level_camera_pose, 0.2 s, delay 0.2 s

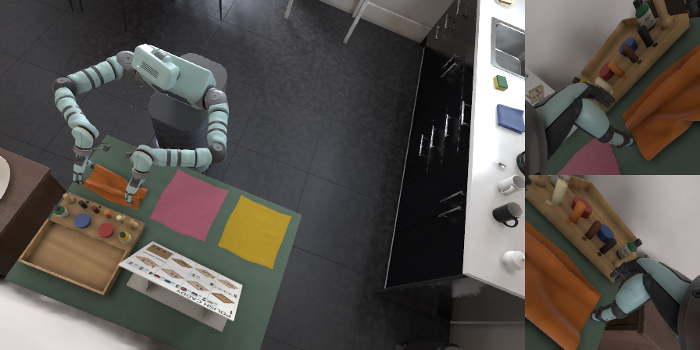R -493 1339 563, -1 100 -2, -35 -2 -94, 65, tips 12 0 104, 18 78 105, 4 78 105. L -290 1340 493, -1 100 -2, 36 2 93, 65, tips 12 0 105, 18 -78 105, 3 -78 105. Base. Camera 2214, 17 89 42, 98 -19 0
R377835391499600498465498406065t500500500i500500500m500500500 L427835373499600498536502593065t500500500i500500500m500500500 B500500500

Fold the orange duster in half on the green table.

R380832400499600498465498406066t500499500 L430832381499600498536502593066t500501500i500499500m500499500
